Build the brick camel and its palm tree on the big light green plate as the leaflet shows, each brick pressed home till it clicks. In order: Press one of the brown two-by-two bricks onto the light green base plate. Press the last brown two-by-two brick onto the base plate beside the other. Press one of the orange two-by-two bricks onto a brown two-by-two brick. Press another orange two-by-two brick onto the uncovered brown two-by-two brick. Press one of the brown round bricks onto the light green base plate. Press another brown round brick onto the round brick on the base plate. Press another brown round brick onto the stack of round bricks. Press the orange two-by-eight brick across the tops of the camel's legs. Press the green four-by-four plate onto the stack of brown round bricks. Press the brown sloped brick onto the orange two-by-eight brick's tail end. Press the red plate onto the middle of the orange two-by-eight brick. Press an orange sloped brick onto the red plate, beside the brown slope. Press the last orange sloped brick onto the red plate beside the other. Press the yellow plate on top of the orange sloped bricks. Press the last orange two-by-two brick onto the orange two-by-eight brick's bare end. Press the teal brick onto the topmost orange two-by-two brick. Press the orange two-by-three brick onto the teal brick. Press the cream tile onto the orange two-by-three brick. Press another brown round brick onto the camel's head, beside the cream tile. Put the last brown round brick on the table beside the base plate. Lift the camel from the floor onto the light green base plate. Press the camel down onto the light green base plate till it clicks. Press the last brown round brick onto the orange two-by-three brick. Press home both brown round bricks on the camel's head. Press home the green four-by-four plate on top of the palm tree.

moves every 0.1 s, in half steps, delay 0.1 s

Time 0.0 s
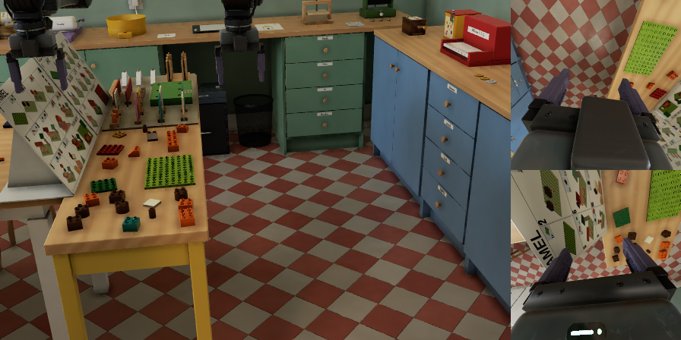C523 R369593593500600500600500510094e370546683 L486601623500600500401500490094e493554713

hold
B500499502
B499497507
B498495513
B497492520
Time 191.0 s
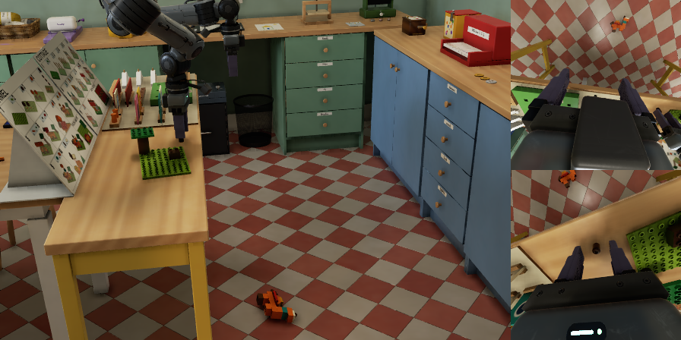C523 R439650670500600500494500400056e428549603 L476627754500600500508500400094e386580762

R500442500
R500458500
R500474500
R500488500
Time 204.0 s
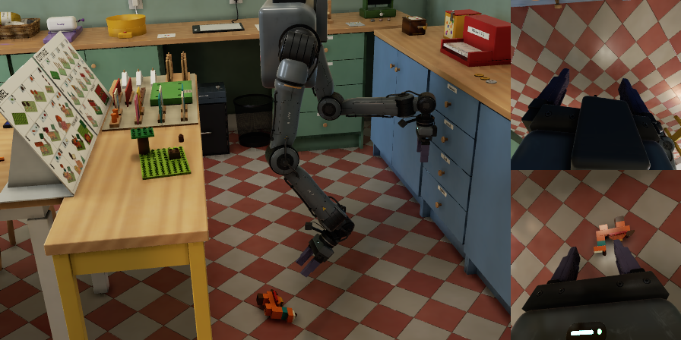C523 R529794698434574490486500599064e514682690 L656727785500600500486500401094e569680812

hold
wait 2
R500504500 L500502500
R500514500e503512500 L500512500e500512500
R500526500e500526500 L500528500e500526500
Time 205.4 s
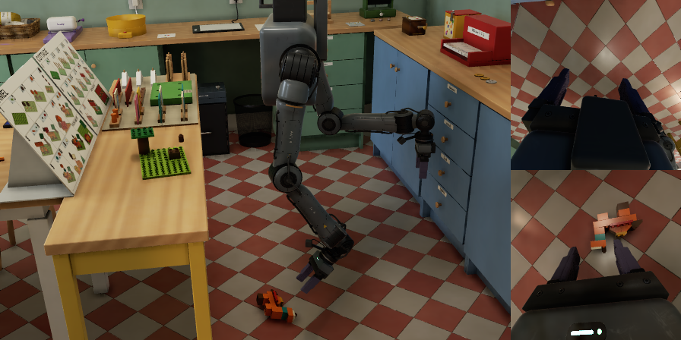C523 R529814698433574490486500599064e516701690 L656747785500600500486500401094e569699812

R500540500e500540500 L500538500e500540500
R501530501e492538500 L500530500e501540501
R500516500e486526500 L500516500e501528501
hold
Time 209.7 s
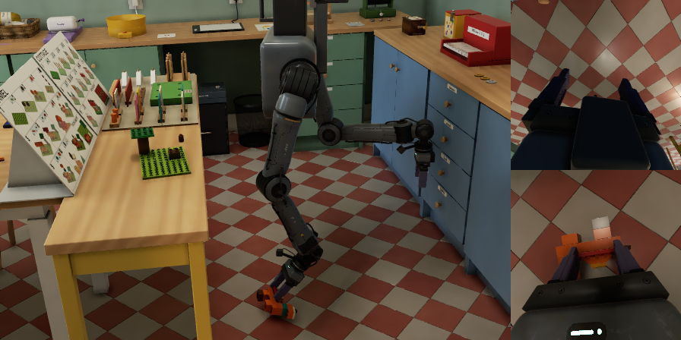C523 R505827713436576491486500599063e503706692 L656754785500600500486500401094e569707812

R500474500
R501486501
R501494501
hold
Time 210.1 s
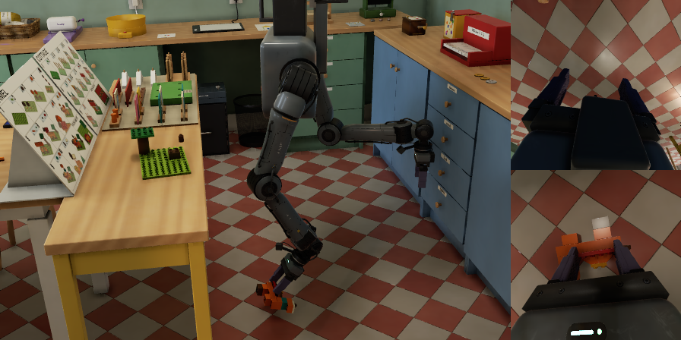C523 R505822713436576491486500599063e499705691 L656754785500600500486500401094e569707812

hold
hold
R500498500
R500494500 L500494500
R500488500e503488500 L500488500e500488500
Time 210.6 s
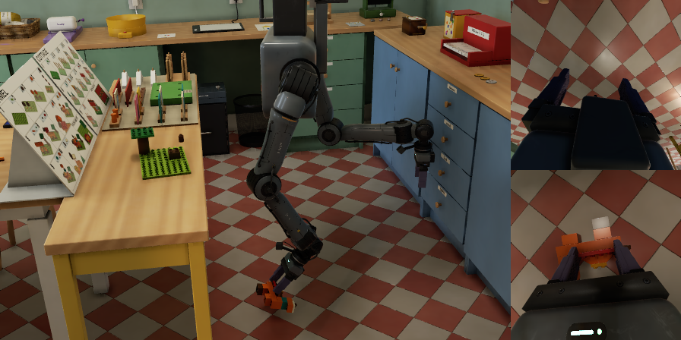C523 R505822713436576491486500599063e499705691 L656754785500600500486500401094e569707812

R500480500e506480500 L500480500e500478500
R500474500e504474501 L500476500e500472500
R501470499e501470501 L500470500e500468500
R500464500e501464501 L500464500e500462500
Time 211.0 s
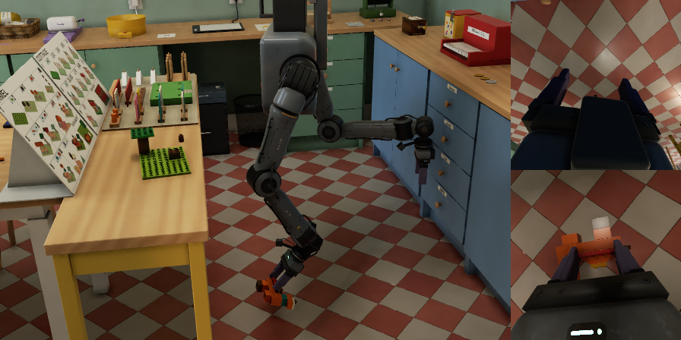C523 R505818713436576491486500599063e499701691 L656750785500600500486500401094e569703812

R500458500e500460500 L500458500e500460500
R500452500e494458500 L500452500e501460499
R500450500e492456500 L500450500e501460499
R500454500e497458500 L501454499e500460500
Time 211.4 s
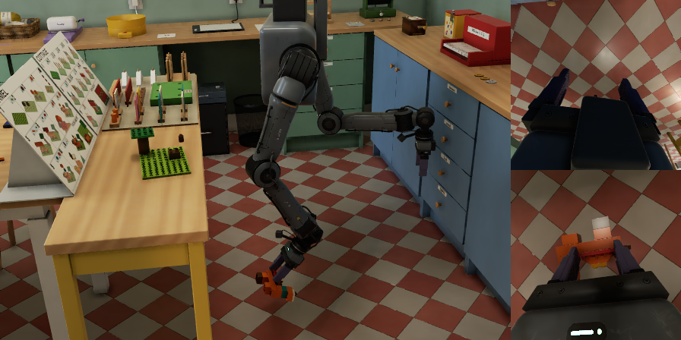C523 R505807713436576491486500599063e498689691 L656739785500600500486500401094e570692812

R500456500e500460500 L500458500e500460500
R500458500e501460501 L500460500e500460500
R500460500e501460501 L500460500e500458500
R500460500e501460501 L500462500e500460500
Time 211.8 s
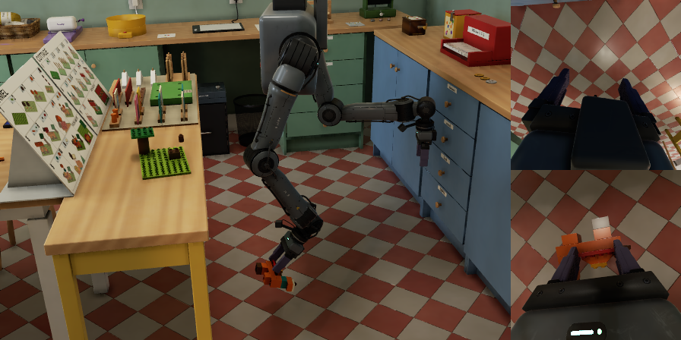C523 R505798713436576491486500599063e497682691 L656730785500600500486500401094e570685812

R500460500e501460501 L500460500e500460500
R500458500e500460500 L500458500e500460500
R500460500e501460501 L500460500e500460500
R500458500e501460501 L500460500e500460500
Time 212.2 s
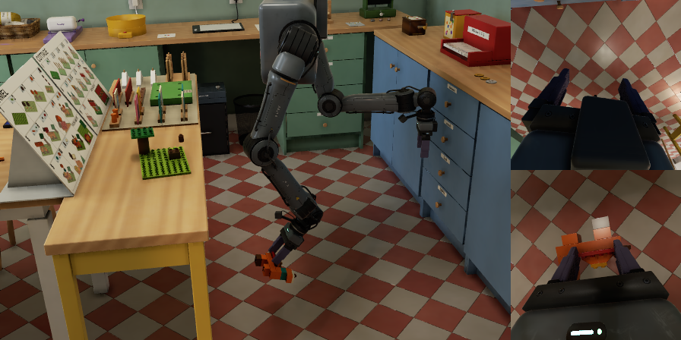C523 R505789713436576491486500599063e497673691 L656721785500600500486500401094e570676812

R500460500e501460501 L500460500e500460500
R500462500e503462500 L500462500e500460500
R500458500e500460500 L500460500e500460500
R501458499e500460500 L500458500e500460500
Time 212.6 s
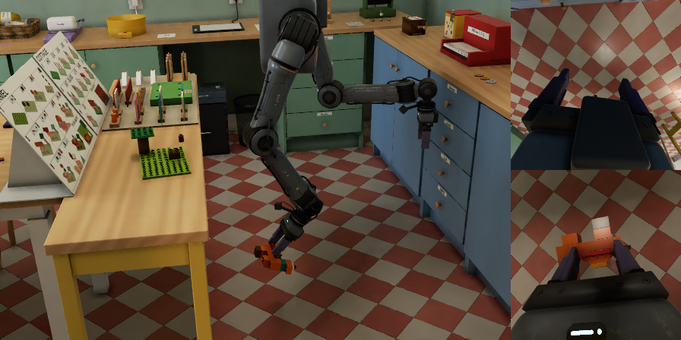C523 R505779713436576491486500599063e497662691 L656711785500600500486500401094e570664812

R499462499e501460501 L500460500e500460500
R500462500e503462503 L500462500e500460500
R500458500e499460501 L500460500e500460500
R500458500e500460500 L500460500e500460500
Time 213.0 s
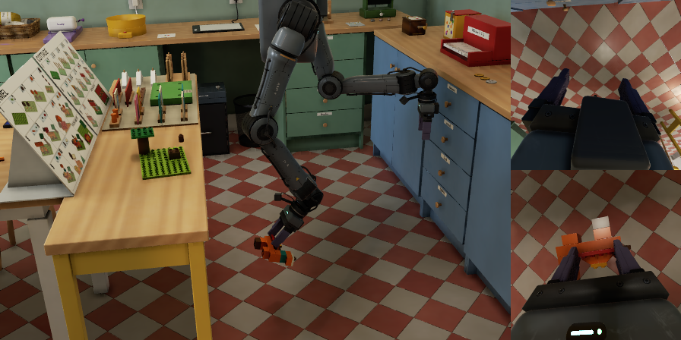C523 R505770713436576491486500599063e497653691 L656702785500600500486500401094e570655812

R500460500e503460500 L500460500e500460500
R500458500e501460501 L500458500e500460500
R500458500e501460501 L500460500e500460500
R500458500e501460501 L500460500e500460500
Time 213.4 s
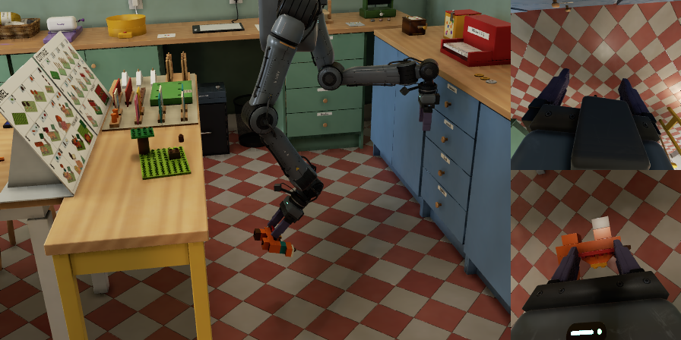C523 R505762713436576491486500599063e497646691 L656694785500600500486500401094e570648812

R500460500e501460501 L500460500e500460500
R500460500e501460501 L501460499e500460500
R500460500e501460501 L500458500e500460500
R500458500e500460500 L500458500e500460500
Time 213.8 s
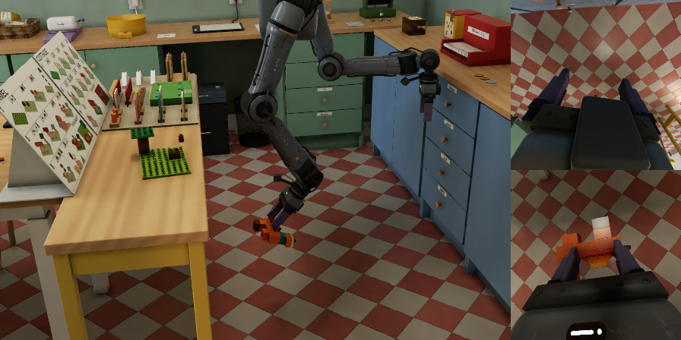C523 R505751713436576491486500599063e498634691 L656684785500600500486500401094e570637812

R500458500e500460500 L500460500e500460500
R500460500e501460501 L500462500e500460500
R500460500e501460501 L500460500e500460500
R500460500e501460501 L500458500e500460500
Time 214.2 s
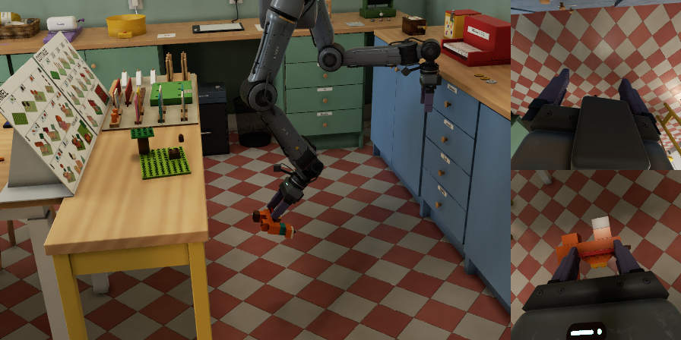C523 R505742713436576491486500599063e498625691 L656674785500600500486500401094e570628812

R500460500e501460501 L500460500e500460500
R500460500e501460501 L500460500e500460500
R500458500e500460500 L500460500e500460500
R500458500e500460500 L500460500e500460500
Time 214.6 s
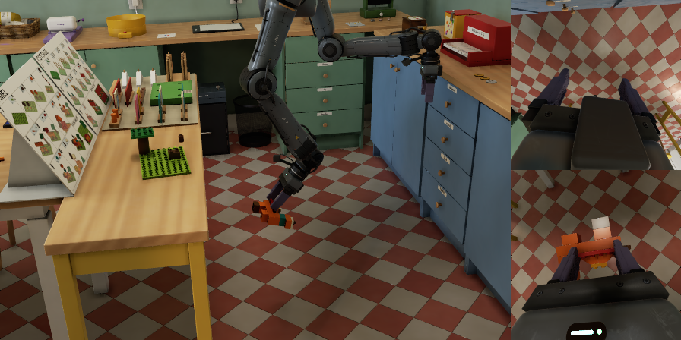C523 R505733713436576491486500599063e498616691 L656665785500600500486500401094e570618812

R500460500e501460501 L500462500e500460500
R500466500e507462501 L500466500e500460500
R500472500e514464503 L500472500e500460500
R500478500e508472503 L500478500e500470500
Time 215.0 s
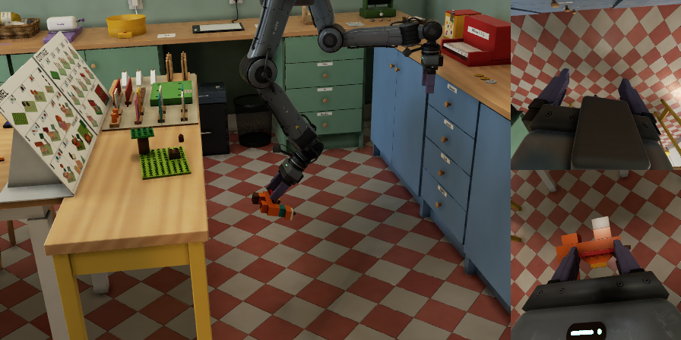C523 R505725713436576491486500599063e499608691 L656657785500600500486500401094e570609812

R500484500e501484501 L500484500e500484500
R500488500e497492500 L499490499e500494500
hold
L500498500
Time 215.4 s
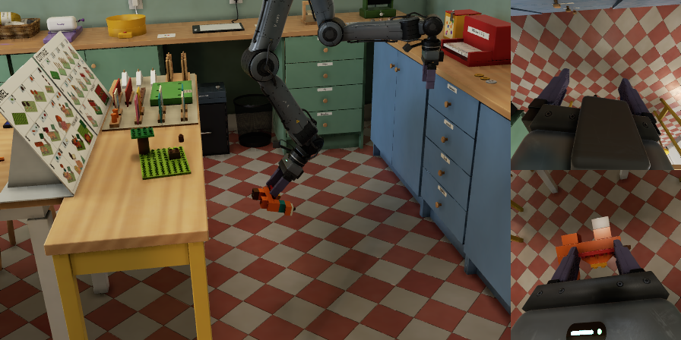C523 R505722713436576491486500599063e499605691 L656654785500600500486500401094e569607812

hold
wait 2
R500496500 L500494500
R500486500e501486501 L500486500e500486500
R500472500e504472501 L500474500e500470500
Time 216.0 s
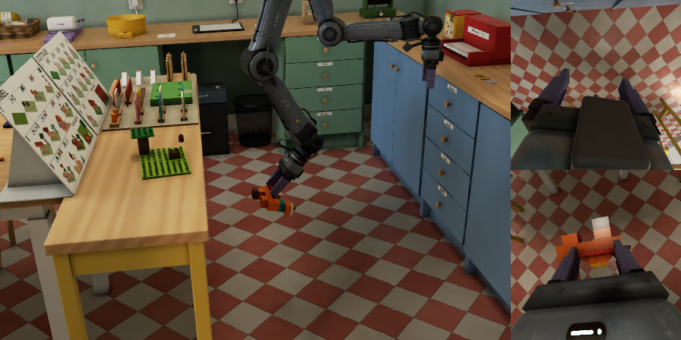C523 R505722713436576491486500599063e499605691 L656654785500600500486500401094e570607812

R500462500e501462501 L500462500e500460500
R501452499e494458500 L500452500e500460500
R500446500e489456500 L500448500e501460499
R499454499e494458500 L500454500e501460499
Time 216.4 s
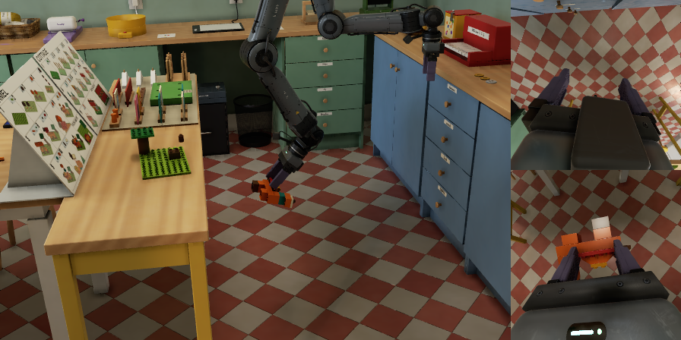C523 R505713713436576491486500599063e498597691 L656645785500600500486500401094e570599812

R499460499e501460501 L500458500e500460500
R500460500e503460500 L500460500e500460500
R501458501e501460501 L500460500e500460500
R500458500e501460501 L500460500e500460500
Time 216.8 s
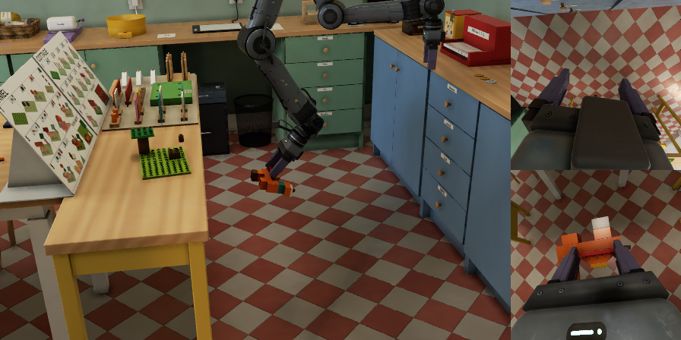C523 R505704713436576491486500599063e498588691 L656635785500600500486500401094e570590812

R500460500e501460501 L500460500e500460500
R500458500e500460500 L500458500e500460500
R500460500e501460501 L500460500e500460500
R500460500e501460501 L500460500e500460500
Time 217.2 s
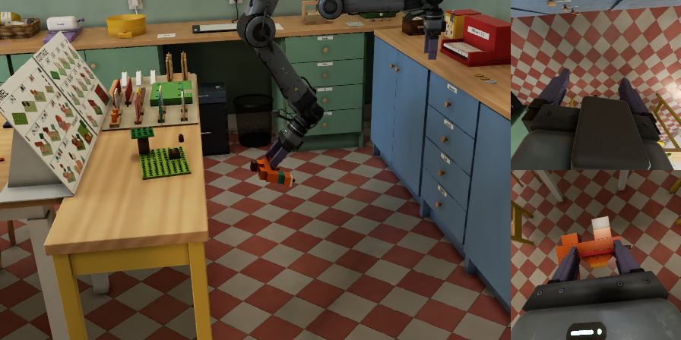C523 R505693713436576491486500599063e497576691 L656625785500600500486500401094e570578812

R500458500e501460501 L500460500e500460500
R500460500e501460501 L501460499e500460500
R500466500e507462501 L501466499e500460500
R500476500e514468503 L500476500e500464500
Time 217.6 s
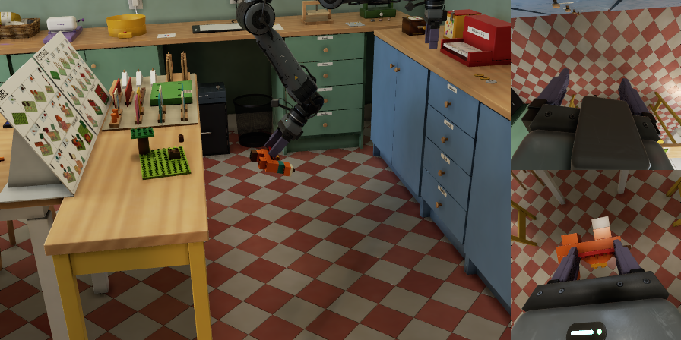C523 R505684713436576491486500599063e498567691 L656616785500600500486500401094e570569812

R500488500
hold
hold
hold
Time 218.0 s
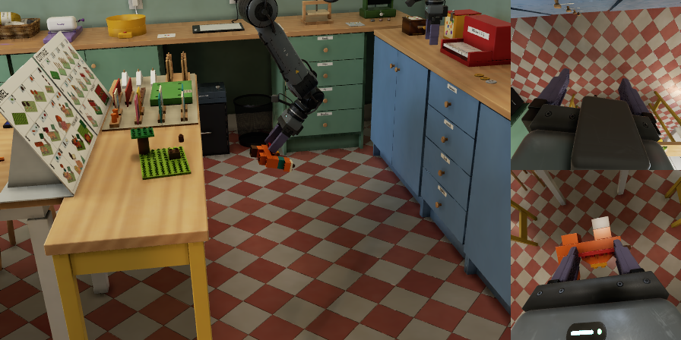C523 R505682713436576491486500599063e499565691 L656615785500600500486500401094e569567812

hold
R501498496501498501500 L500498500
R503494492506494503500
R504492487510488504500
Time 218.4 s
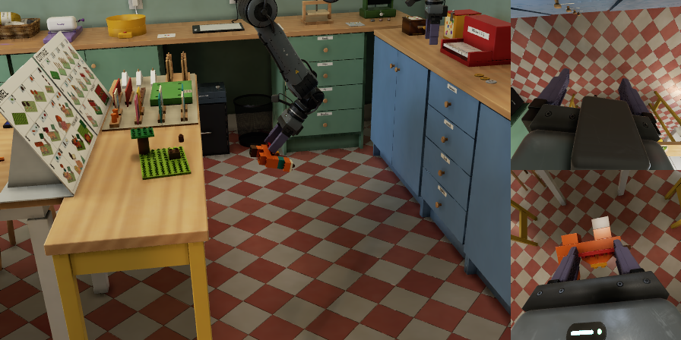C523 R505682712435576491485499599063e499565691 L656614785500600500486500401094e569567812

R506490483513484504500
R508486475514480506500
R508482469518478507500
R508480469521476507500
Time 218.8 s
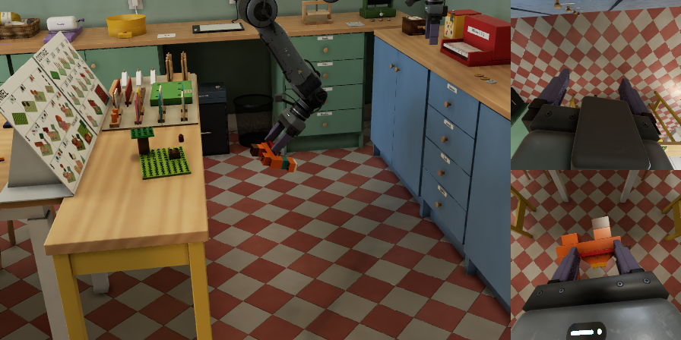C523 R506679708434574490472487595063e499565689 L656614785500600500486500401094e569567812

R508478469521474507500
R507478467523474508500
R507478465523474508500
R507478465521476510500
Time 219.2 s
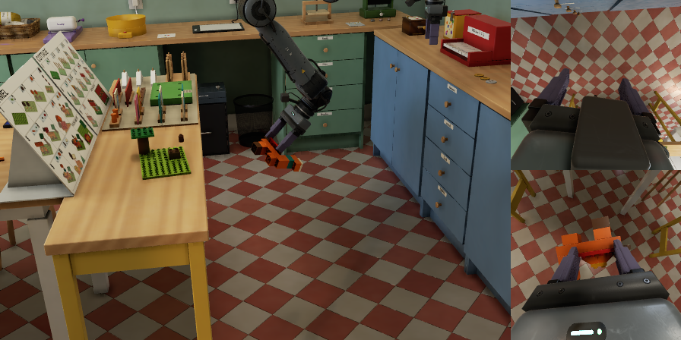C523 R508674699432572490453467582063e499564686 L656614785500600500486500401094e569567812

R505476466523476508500
R505476466523476508500
R503474463523474508500
R504474465523476508500
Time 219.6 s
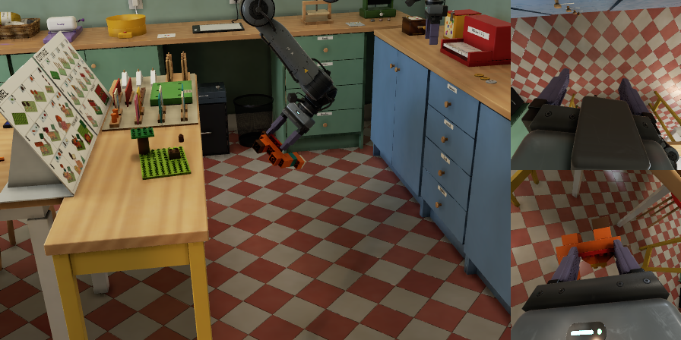C523 R510668691429570489442450564063e498564686 L656614785500600500486500401094e569567812

R503474463523476508500
R503474463523476508500
R500474463523476508500
R500474463524476510500
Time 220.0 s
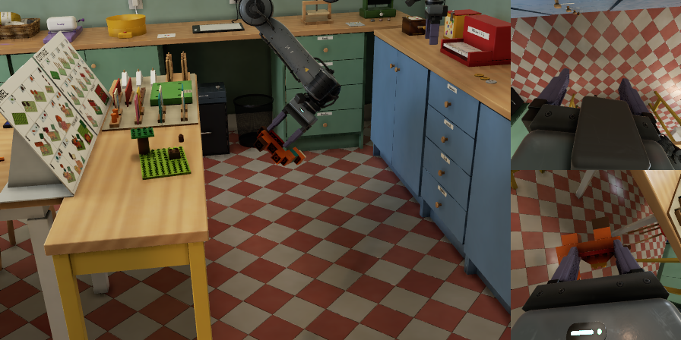C523 R510663683427567488435437542063e498565688 L656614785500600500486500401094e569567812

R500474463524476510500e493498521
R498474465523478508500e487496518
R494472463523478508500e489496517
R496472462525476508500e492498514
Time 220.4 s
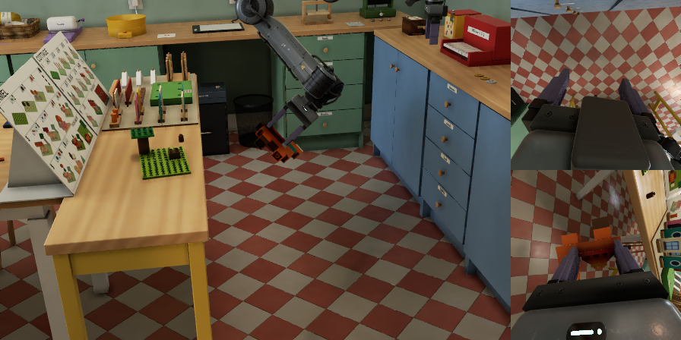C523 R510657675425565488434427517063e497564692 L656614785500600500486500401094e569567812

R494474463525476508500e492498514
R491474463524478510500e492498511
R489472463524478510500e492496509
R489474463525478508500e492496506
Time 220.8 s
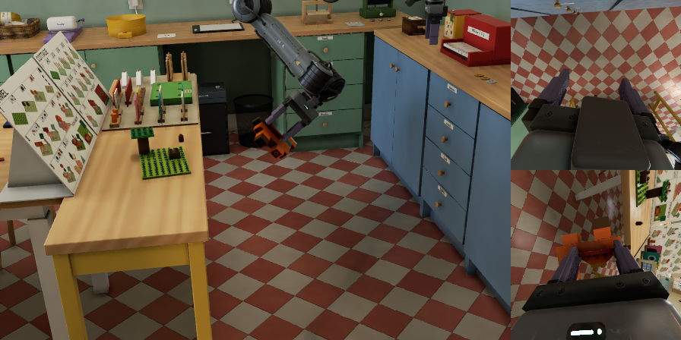C523 R508652667423562487438422494063e495564694 L656614785500600500486500401094e569567812

R489474463525478508500e490496501
R486474463525478508500e489496500
R481476465525478508500e487494499
R481476465527478510500e489496497
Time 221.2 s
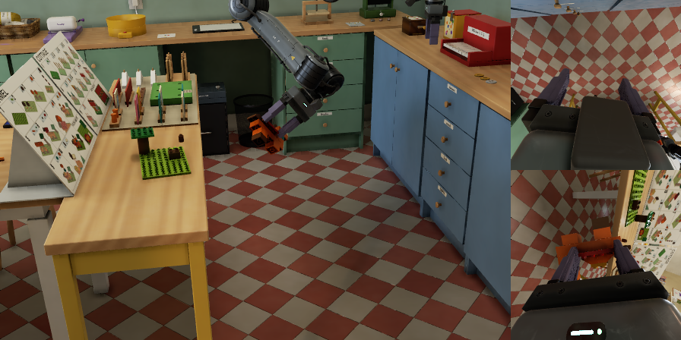C523 R504645658421560486447423465063e492562695 L656614785500600500486500401094e569567812

R481476465526480511500e489494494
R479476465524480510500e486492492
R474478466525480508500e483490492
R473480468527480510500e482490490
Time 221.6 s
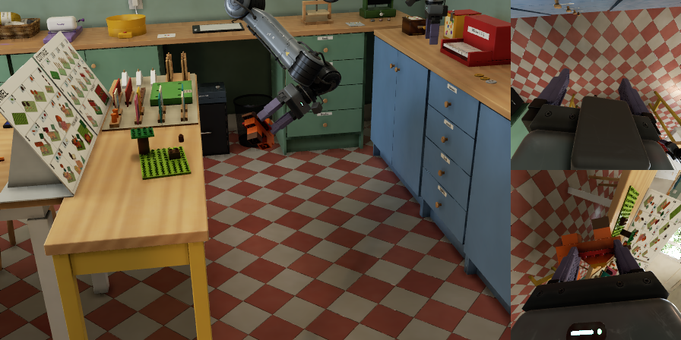C523 R500640651419557485459427445063e490561694 L656614785500600500486500401094e569567812

R473480468527480510500e483490489
R469480466528480508500e482488487
R467482468528480508500e480488486
R463484469527480510500e479488485
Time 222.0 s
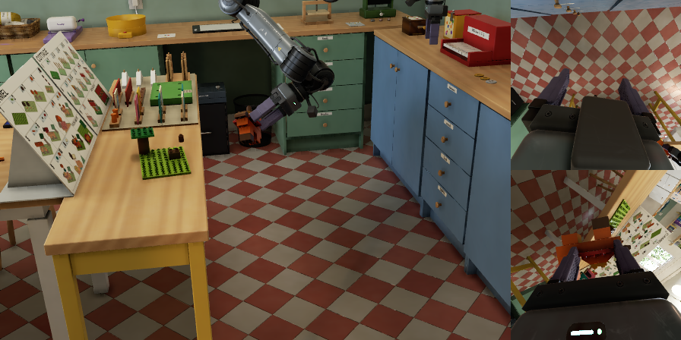C523 R493636643418554485475441423063e485558691 L656614785500600500486500401094e569567812

R462486470527482510500e482488485
R460486472527482510500e482486485
R457486472527482510500e479482482
R453488473528482511500
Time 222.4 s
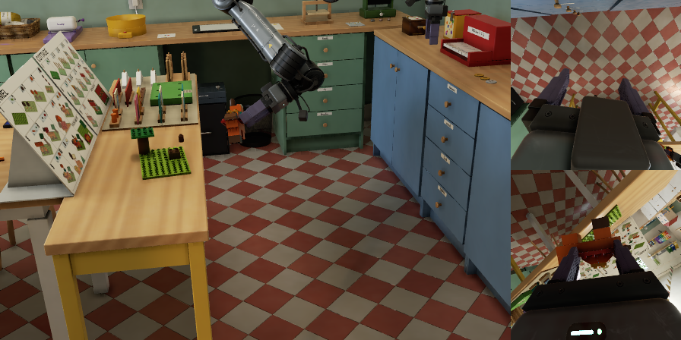C523 R484633637416551484491458410063e480555687 L656614785500600500486500401094e569567812

R450490473528482511500
R449494475528482508500
R448496476528484508500e474474469
R445496479528484511500
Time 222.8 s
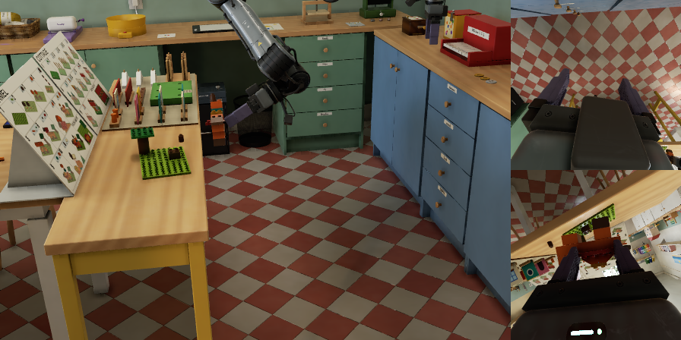C523 R472631631414549483507479403063e476550681 L656614785500600500486500401094e569567812

R446498480527484510500
R452500483524486507500
R458500486520490506500
R458502486513494504500
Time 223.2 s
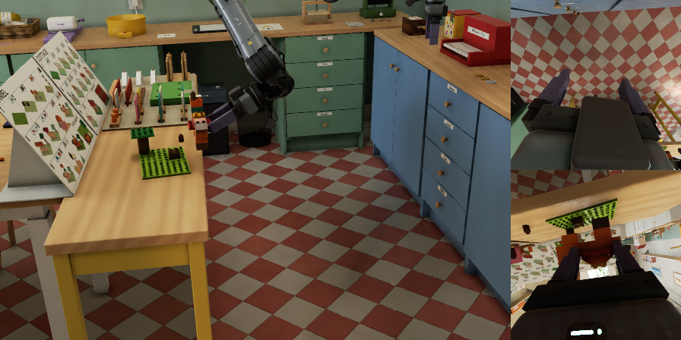C523 R461631627413546483518498402063e473545673 L656614785500600500486500401094e569567812

R455506486506496503500
R448508488
R442510488
R455510492
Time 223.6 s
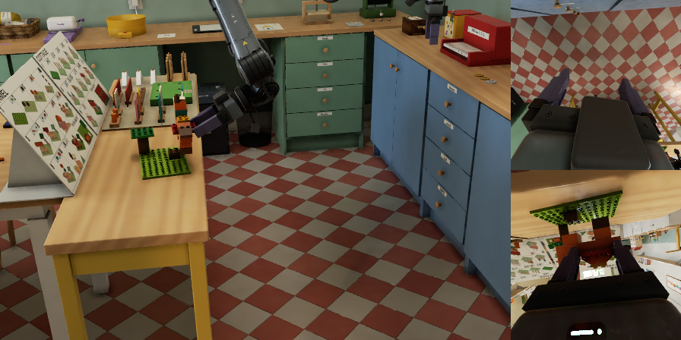C523 R451633625413545482520500402063e471539664 L656614785500600500486500401094e569567812

R473506496
R490504499
hold
hold
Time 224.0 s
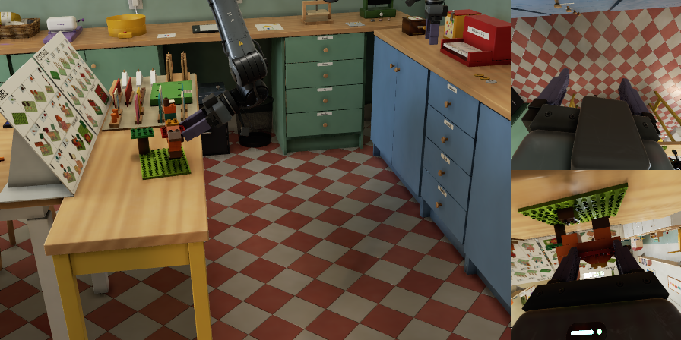C523 R446634624413546482520500402063e470534659 L656614785500600500486500401094e569567812

hold
R500504500e507500487
R500510500499500499500e510498482
R500516500497498497500e510498484
R497520503496498496500e510498484
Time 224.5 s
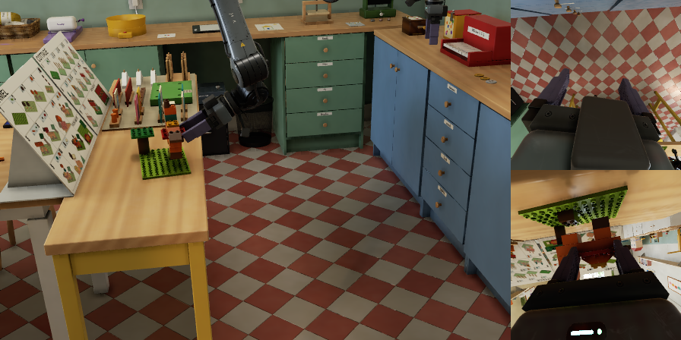C523 R446636623413546482520499402063e472534656 L656614785500600500486500401094e569567812

R499516501
R500510500497500497500
R500506500
hold
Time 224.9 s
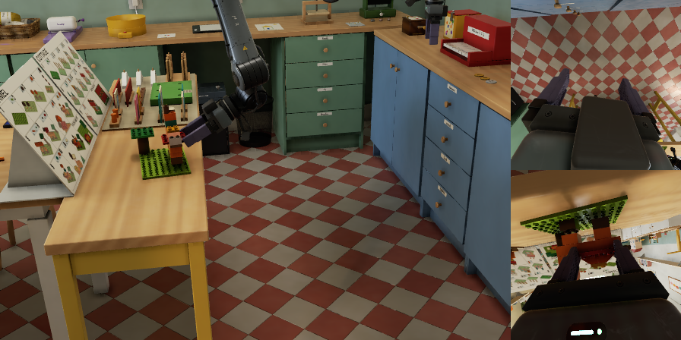C523 R446639624415548480521497402063e473534655 L656614785500600500486500401094e569567812

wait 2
R499500499
hold
R499502499
R500504500
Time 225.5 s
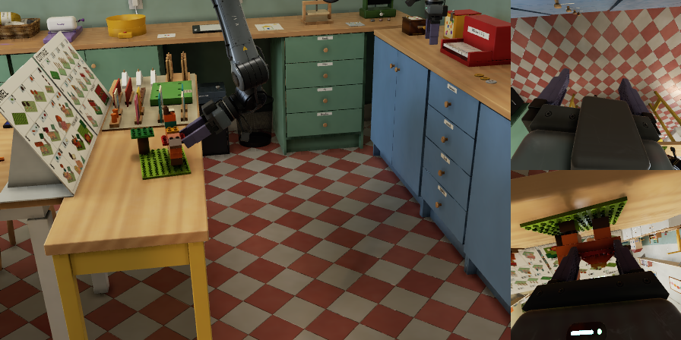C523 R445639624415548480521496402063e473534654 L656614785500600500486500401094e569567812

R500504500
R500504500
hold
hold
